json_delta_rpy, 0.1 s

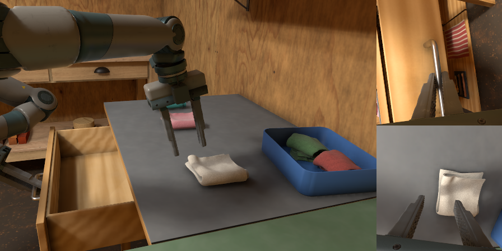R 802 -283 891, 24 0 -97, 97 0 24, 58. L 432 -29 687, 83 -24 -50, -51 0 -86, 12. Base. Camera 566 -939 1203, 31 88 -35, 95 -32 3

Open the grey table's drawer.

{"left": {"grip": 0.00}}
